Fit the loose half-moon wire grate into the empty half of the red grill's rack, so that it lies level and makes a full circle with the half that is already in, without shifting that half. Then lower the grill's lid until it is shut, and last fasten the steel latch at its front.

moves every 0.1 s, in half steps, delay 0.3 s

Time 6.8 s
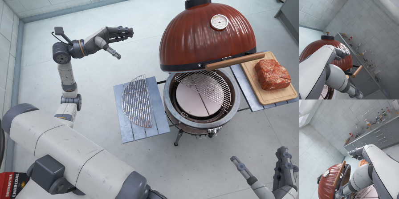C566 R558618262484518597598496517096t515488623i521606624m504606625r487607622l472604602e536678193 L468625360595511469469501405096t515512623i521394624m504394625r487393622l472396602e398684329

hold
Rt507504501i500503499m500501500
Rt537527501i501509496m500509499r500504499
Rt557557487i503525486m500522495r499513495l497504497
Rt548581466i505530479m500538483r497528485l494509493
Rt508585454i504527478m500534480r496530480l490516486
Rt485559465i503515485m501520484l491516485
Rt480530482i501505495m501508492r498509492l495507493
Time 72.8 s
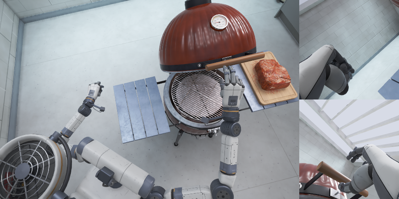C566 R567670348503520598501402520064t515507625i524587625m506587625r490540566l479539559e558712237 L399767393515575565484567427000t521456580i518454624m506456574r490460566l478462560e352750287

R503516561t500504500i500495500m500495500
R502514558t500504500i500495500m500495500
R500514553t500504500i500495500m500495500
R499512538t500504500i500495500m500495500
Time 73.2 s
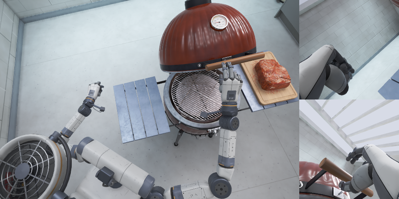C566 R568673357503520598501402520055t515511625i524581625m506581625r490540566l479539559e557712243 L399767393515575565484567427000t521456580i518454624m506456574r490460566l478462560e352750287

R502504517t500504500i500495500m500496500
Rt500504500i500495500m500496500
Rt500505500i500495500m500496500
Rt500505500i500495500m500496500
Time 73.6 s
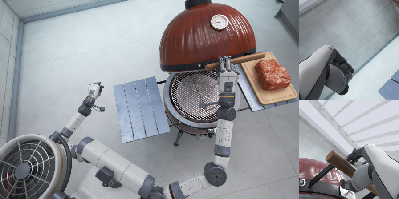C566 R568675366503520598501402520043t515516625i524574625m506574625r490540566l479539559e554713254 L399767393515575565484567427000t521456580i518454624m506456574r490460566l478462560e352750287

Rt500505500i500495500m500496500
Rt500505500i500495500m500496500
Rt500505500i500495500m500496500
Rt500505500i500495500m500496500
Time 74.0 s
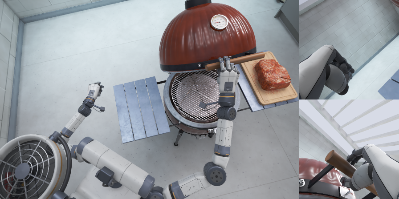C566 R568675366503520598501402520032t515522625i524568625m506569625r490540566l479539559e554713254 L399767393515575565484567427000t521456580i518454624m506456574r490460566l478462560e352750287

Rt500506500i500495500m500496500
Rt500506500i500495500m500501500
Rt500502500i500499500m500499500
Rt500508497i499497498m500496498r500500499l500500499
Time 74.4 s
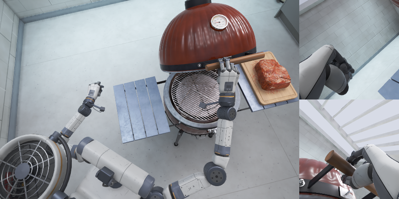C566 R568675366503520598501402520021t515527625i524562625m506565625r490540566l479539559e554713254 L399767393515575565484567427000t521456580i518454624m506456574r490460566l478462560e352750287

Rt501514495i498494497m500492497r500500497l500500497
Rt501518494i498492497m500491497
R500506491t501516495r500500497l500500497
R505518478498500499500m499492497r500500497
R510532462497500501500t502514496i499491497m499490496l501501498
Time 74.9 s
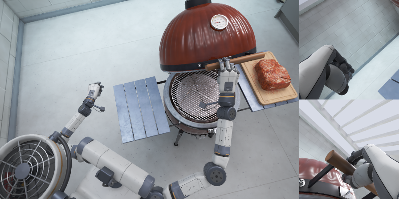C566 R568675366503520598501402520017t515530624i523560625m506565625r491540565l479539558e554713254 L399767393515575565484567427000t521456580i518454624m506456574r490460566l478462560e352750287

R513546448495500502500t502512496r499500497l501501498
R515558440
R518568435496500500500i499490497r500501497l500500498
R518578430493500501500
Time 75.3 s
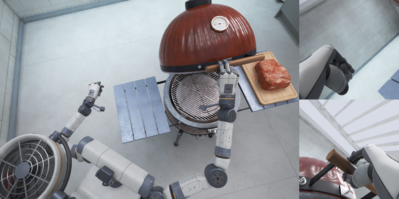C566 R568678364503521598500402521016t515533624i523562625m506566626r491540561l479540555e556715251 L399768393515575565484567427000t521456580i518454624m506456574r490460566l478462560e352750287

R519584428493500501500t501512496r500501498l500501498
R518590430493500501500
R517592432493500501500
R518594435493500501500r499501499l500501499
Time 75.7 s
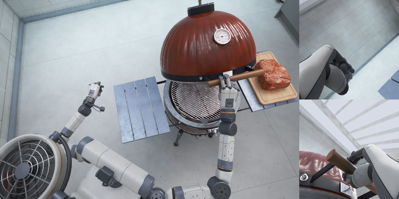C566 R571692351503524597501403524015t516533624i524561625m506565625r490541558l479540552e559725237 L399768393515575565484567427000t521456580i518454624m506456574r490460566l478462560e352750287

R517596436491500500500
R515598440491500500500
R516598442493500501500t500509497r500501499
R514600446493500501500t500510497i498492498m499491496
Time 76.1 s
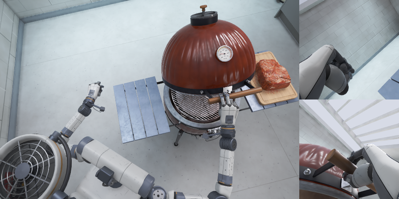C566 R574711338503528596501404528011t516535623i524559625m506563625r490541557l479542551e559734223 L399768393515575565484567427000t521456580i518454624m506456574r490460566l478462560e352750287

R515602449490502501500
R513604452
R514606455493500501500
R512608458491500500500
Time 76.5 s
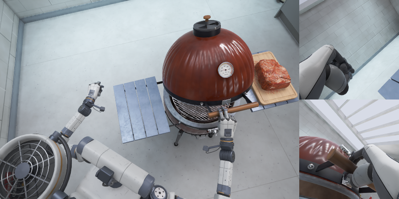C566 R576731328503533594501406533009t516537623i523558624m506562625r490542556l478542551e557737212 L399768393515575565484567427000t521456580i518454624m506456574r490460566l478462560e352750287

R511610463491500500500t500507498m500492497
R509612466491500500500t499508498i499491497m500492497
R509614468490502501500m500492497
R508614473490502501500i499490497
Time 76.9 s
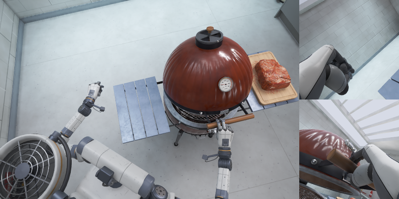C566 R578752320503537593501407537006t516538623i523558625m505561624r490543556l478542550e555740208 L399768393515575565484567427000t521456580i518454624m506456574r490460566l478462560e352750287

R507612479491500500500t499508497m500493497
R505604482493500501500
R503594486493500501500t499509497m500495498
R504580489
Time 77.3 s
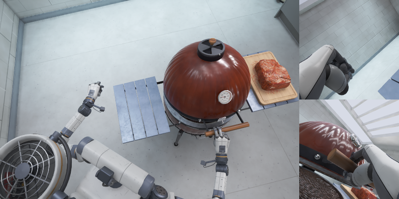C566 R580775315503542591501409542003t516539623i523556624m506558624r490543556l478542550e553747210 L399767393515575565484567427000t521456580i518454624m506456574r490460566l478462560e352750287

R502564492496500500500
R501548494496502500500
R503534495
R503524495498500499500m500498500
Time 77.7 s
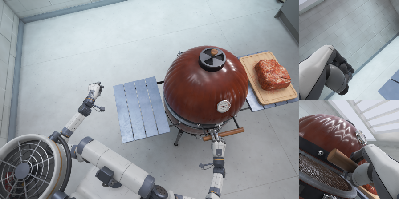C566 R580795312502545589501411545001t515539623i523554624m506555623r490543556l478542550e551757217 L399767393515575565484567427000t521456580i518454624m506456574r490460566l478462560e352750287

R503516495
R503510495
R503508495
R503508495
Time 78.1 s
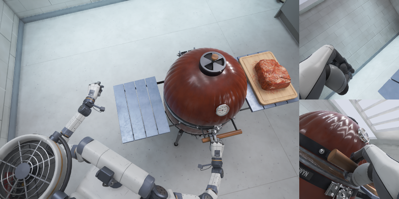C566 R580803312502546589502411546001t515538623i523554624m506554623r490543556l478542550e549761221 L399767393515575565484567427000t521456580i518454624m506456574r490460566l478462560e352750287

R503508495t500510497i499493498
R503508495
R502508497
R502508497
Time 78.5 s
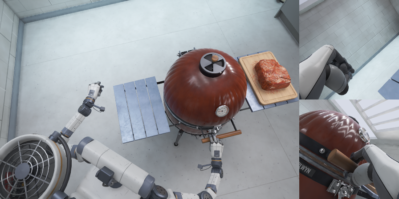C566 R580806312502546589502411546000t515539623i523554624m506554623r490543556l478542550e548763223 L399767393515575565484567427000t521456580i518454624m506456574r490460566l478462560e352750287

R503508495
R503508495
R502508497
R502506497
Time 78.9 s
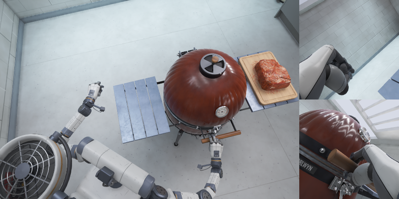C566 R580808312503546589502411546000t515539623i524554624m506554623r490543556l478542550e547764224 L399767393515575565484567427000t521456580i518454624m506456574r490460566l478462560e352750287

hold
Rt501511497i498491497
R503504495
hold
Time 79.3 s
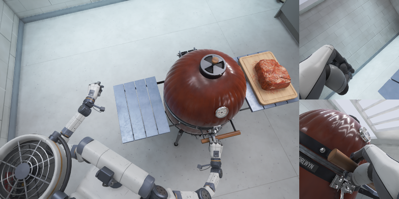C566 R580809312502546589502411546000t515539623i524554624m506554623r490543556l478542550e546766226 L399767393515575565484567427000t521456580i518454624m506456574r490460566l478462560e352750287

hold
hold
hold
hold
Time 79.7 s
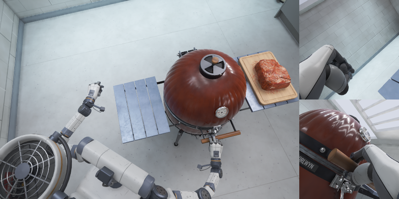C566 R580809312502546589502411546000t515539623i524555625m506554623r490543556l478542550e546766226 L399767393515575565484567427000t521456580i518454624m506456574r490460566l478462560e352750287

Ri497489496m500499500
hold
hold
hold
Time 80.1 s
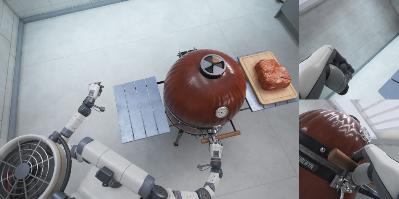C566 R580809312502546589502411546000t515539623i524555625m506554623r490543556l478542550e546766226 L399767393515575565484567427000t521456580i518454624m506456574r490460566l478462560e352750287

hold
hold
hold
hold
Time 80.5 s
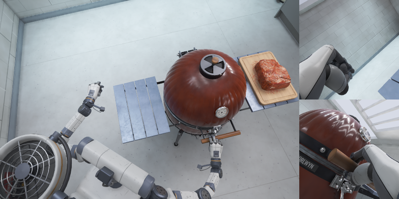C566 R580809312502546589502411546000t515539623i524555625m506554623r490543556l478542550e546766226 L399767393515575565484567427000t521456580i518454624m506456574r490460566l478462560e352750287

R500500500500500500500
hold
hold
hold
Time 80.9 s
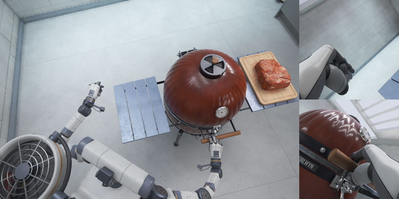C566 R580809312502546589502411546000t515539623i524555625m506554623r490543556l478542550e546766226 L399767393515575565484567427000t521456580i518454624m506456574r490460566l478462560e352750287

Rt501507498i498493498m499500500
Rt500501500i500499500m499500500
Rt500498500i500501500m500502500
Rt500497500i500503500m501504500
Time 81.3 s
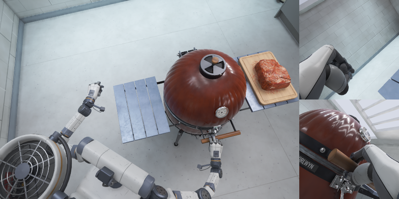C566 R580809312503546589502411546000t515539623i524555625m506554623r490543556l478542550e546766226 L399767393515575565484567427000t521456580i518454624m506456574r490460566l478462560e352750287

Rt500493500i500508500m501509501r500499502l500499501
Rt500478500i500517499m501521501r500497504l501497503
R500500500t500476500i500524499m500520501r500498507l500499504
Rt500483500i499518500m500517501r500499504l501498504
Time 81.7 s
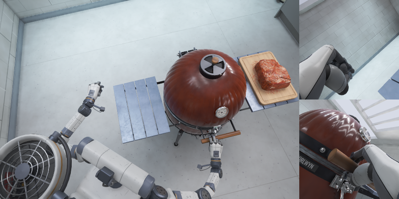C566 R580809312503546589502411546007t515536624i524558625m506557623r490543556l478542551e546766226 L399767393515575565484567427000t521456580i518454624m506456574r490460566l478462560e352750287

Rr500500502l500499505
Rr500500502
Rt500499500m500502500r500500503
Rr500500503l501500502
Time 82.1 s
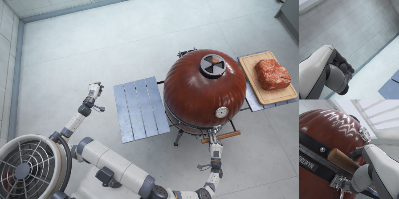C566 R580809312503546589502411546054t515512624i524582625m507580625r490540562l479539555e546766226 L399767393515575565484567427000t521456580i518454624m506456574r490460566l478462560e352750287

Rr500500503
Rr500501503
Rr500501503
hold
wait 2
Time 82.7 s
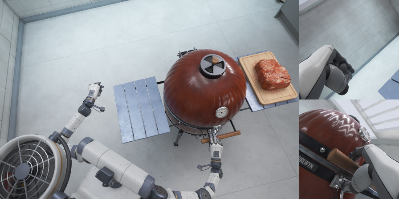C566 R580809312503546589502411546057t515511624i523583625m507583625r490540566l479539560e546765226 L399767393515575565484567427000t521456580i518454624m506456574r490460566l478462560e352750287

R500498496
R499490477498500499500
R499482456r500500499
R501474445
R499474452
R498486474
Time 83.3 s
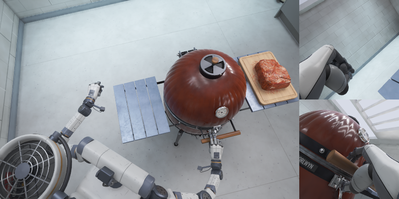C566 R580808308503547588501412547057t515511624i523583625m507583625r490541568l479539560e547764223 L399767393515575565484567427000t521456580i518454624m506456574r490460566l478462560e352750287

hold
hold
hold
hold
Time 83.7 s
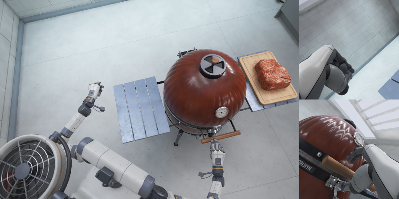C566 R580804300503547588501412547057t515511624i523583625m507583625r490541567l479539560e549759213 L399767393515575565484567427000t521456580i518454624m506456574r490460566l478462560e352750287

hold
R502502501
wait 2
R502498497502502513500t500504500i500496500m500496500
R503494495503504527500t500506500i500495500m500495500
R504492493505506537500i500495500m500495500
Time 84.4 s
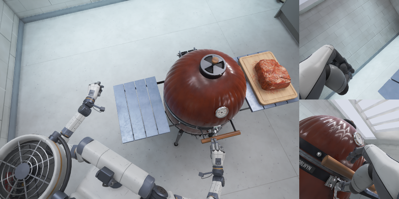C566 R580804300503547588501412547057t515511624i523583625m507583625r490541567l479539560e549759213 L399767393515575565484567427000t521456580i518454624m506456574r490460566l478462560e352750287

R504490493505508544500t500504500i500495500m500495500
R505490491507510550500t500504500i500495500m500495500
R503490490508510552500i500495500m500495500
R503488490509508550500t500504500i500495500m500495500
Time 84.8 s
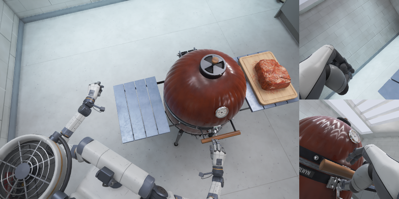C566 R580803300497545589518412544048t515516624i523578625m507578625r490541567l479539560e548759212 L399767393515575565484567427000t521456580i518454624m506456574r490460566l478462560e352750287

R505488491509508550500i500495500m500495500
R505490491506510551500t500504500i500495500m500495500
R503490490506510551500t500504500i500495500m500495500
R502490492508508552500t500504500i500495500m500495500
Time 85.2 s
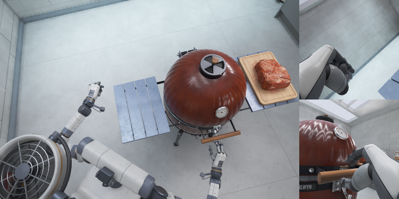C566 R581800298488537592552423537037t515520624i523572625m507572625r490541567l479539560e548757209 L399767393515575565484567427000t521456580i518454624m506456574r490460566l478462560e352750287

R502490492508508552500t500504500i500495500m500495500
R502490492507510550500t500504500i500495500m500495500
R503490490507510550500t500504500i500495500m500495500e507474488
R502490492508508548500t500504500i500495500m500495500
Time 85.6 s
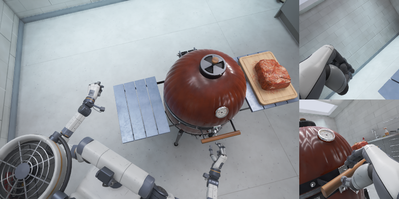C566 R582798296482526595580448530026t515524624i523566625m507566625r490541567l479539560e548754205 L399767393515575565484567427000t521456580i518454624m506456574r490460566l478462560e352750287

R501490494507508545500t500504500i500495500m500494500
R501492494505506537500t500504500i500495500m500494500
R501494494503504527500t500505500i500495500m500494500
Rt500505500i500494500m500495500
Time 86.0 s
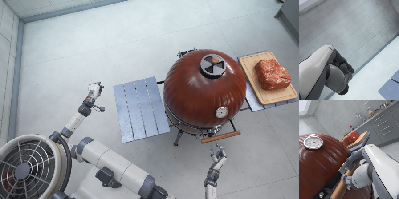C566 R582795294481512598597484521014t515529624i523559625m507558626r490541567l479539560e549748201 L399767393515575565484567427000t521456580i518454624m506456574r490460566l478462560e352750287

Rt500505500
R500500500500500500500t500505500
Rt499505500
Rt499505500
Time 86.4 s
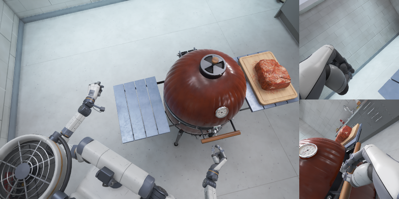C566 R582793293482507598598500518003t515534624i524553626m507552626r490541567l479539560e550746200 L399767393515575565484567427000t521456580i518454624m506456574r490460566l478462560e352750287

R500506500t500501499i500499499m500499499e502506501 L500506500e500506500
R500518500t501509497i499496498m499496498r500500498l500500499e502518501 L500518500e500518500
R500530500t502519492i498491496m499491495r500500497l500500498e500532500 L500532500e500530500
R500542500t501512496i499495498m499495497r500500497l501500497e499542502 L500542500e500540500
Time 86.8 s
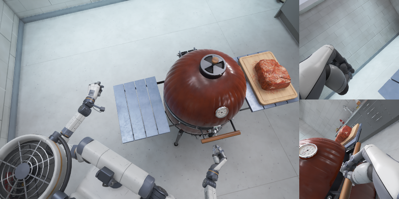C566 R582794293482507598598500518000t515540625i524551626m507551626r490541567l479539560e550746200 L399767393515575565484567427000t521456580i518454624m506456574r490460566l478462560e352751287

R500552500t500502500i499499500m500499500r500500497e498550503 L500550500e503548499
R500550500i499499500m500499500r500500497l501500497e498550503 L500550500e503548499
R500542500t500502499r500500497e500542500 L500542500e500542500
R500542500r500501498l500501499e500542500 L500542500e500544500
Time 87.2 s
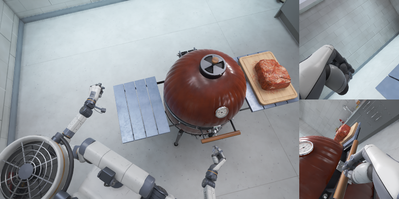C566 R582800293482507598598500518000t515543623i524549625m507549625r490541564l479539558e550752200 L399774393515575565484567427000t521456580i518454624m506456574r490460566l478462560e352756287

R500544500e500544500 L500544500e500544500
R500542500e500542500 L500542500e500542500
R500542500e500542500 L500542500e500542500
R500540500e500540500 L500540500e500540500
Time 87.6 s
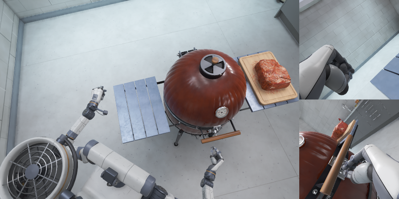C566 R582810293482507598598500518000t515541624i524550625m507550625r490541561l479539555e550762201 L399784393515575565484567427000t521456580i518454624m506456574r490460566l478462560e352766286

R500540500e500540500 L500540500e500538500
R500538500e500538500 L500538500e500538500
R500538500e500538500 L500538500e500538500
R500538500e500538500 L500538500e500538500
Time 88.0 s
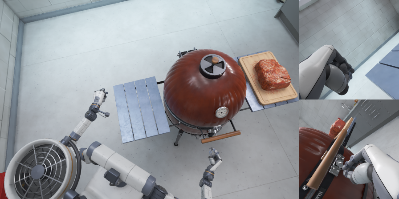C566 R582820293482507598598500518000t515541624i524550625m507550625r490541560l479540555e550771201 L399793393515575565484567427000t521456580i518454624m506456574r490460566l478462560e352776286

R500536500e500536500 L500536500e499536502
R500534500e501534498 L500534500e499536502
R500526500e502528497 L500526500e496530503
R500514500 L500514500e498518503
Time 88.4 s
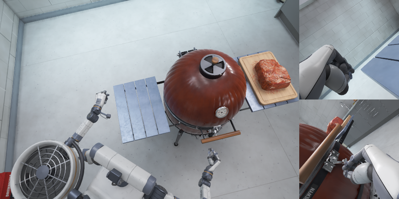C566 R582828293482507598598500518000t515541624i524550625m507550625r490541560l479540555e549780201 L399802393515575565484567427000t521456580i518454624m506456574r490460566l478462560e352784286

hold
hold
hold
hold
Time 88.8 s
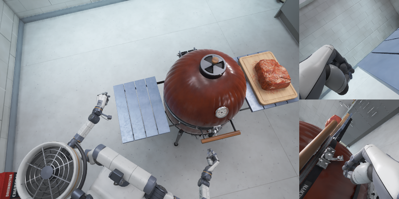C566 R582833293482507598598500518000t515541624i524550625m507550625r490541560l479540555e550786200 L399807393515575565484567427000t521456580i518454624m506456574r490460566l478462560e352790287

R502500505
R511500525
R522500547
R527502558
